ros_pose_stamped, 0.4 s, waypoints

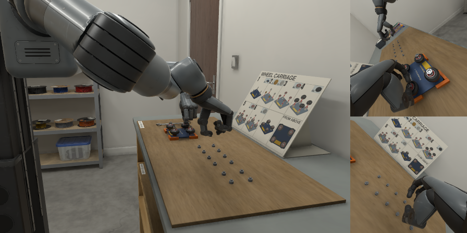R 510 -109 999, 0 0 -100, 98 19 0, 8, tips 17 29 108, 25 64 109, 6 43 75, -13 40 66. L 502 240 948, 0 1 -100, -7 100 1, 6, tips 16 -30 107, 25 -60 109, 6 -45 63, -14 -43 57. Base. Camera 244 -835 1243, 19 95 -23, 98 -19 0
right_pose: {position: {x: 0.5098, y: -0.1092, z: 0.9986}, orientation: {x: -0.635, y: -0.772, z: 0.002, w: 0.001}}
right_gripper: {position: 0.0083}
right_thumb: {thumb_x: 0.0173, thumb_y: 0.0288, thumb_z: 0.1079}
right_index: {index_x: 0.0255, index_y: 0.0637, index_z: 0.1092}
right_middle: {middle_x: 0.0056, middle_y: 0.0435, middle_z: 0.0746}
right_ring: {ring_x: -0.0131, ring_y: 0.0403, ring_z: 0.0664}
left_pose: {position: {x: 0.5025, y: 0.2402, z: 0.9477}, orientation: {x: 0.033, y: -0.999, z: -0.003, w: 0.001}}
left_gripper: {position: 0.0056}
left_thumb: {thumb_x: 0.0163, thumb_y: -0.0302, thumb_z: 0.1074}
left_index: {index_x: 0.0251, index_y: -0.0596, index_z: 0.1089}
left_middle: {middle_x: 0.0056, middle_y: -0.0451, middle_z: 0.0632}
left_ring: {ring_x: -0.0135, ring_y: -0.0428, ring_z: 0.0566}
base: {forward: 0.0000, left: 0.0000, turn_left: 0.000}

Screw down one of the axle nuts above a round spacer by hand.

right_pose: {position: {x: 0.5102, y: -0.1097, z: 0.9984}, orientation: {x: -0.635, y: -0.772, z: 0.002, w: 0.001}}
right_gripper: {position: 0.0086}
right_thumb: {thumb_x: 0.0166, thumb_y: 0.0281, thumb_z: 0.1080}
right_index: {index_x: 0.0249, index_y: 0.0638, index_z: 0.1091}
right_middle: {middle_x: 0.0056, middle_y: 0.0435, middle_z: 0.0747}
right_ring: {ring_x: -0.0133, ring_y: 0.0406, ring_z: 0.0655}
left_pose: {position: {x: 0.5029, y: 0.2414, z: 0.9479}, orientation: {x: 0.446, y: -0.895, z: -0.003, w: -0.002}}
left_gripper: {position: 0.0067}
left_thumb: {thumb_x: 0.0163, thumb_y: -0.0309, thumb_z: 0.1073}
left_index: {index_x: 0.0251, index_y: -0.0616, index_z: 0.1089}
left_middle: {middle_x: 0.0056, middle_y: -0.0449, middle_z: 0.0699}
left_ring: {ring_x: -0.0136, ring_y: -0.0418, ring_z: 0.0616}
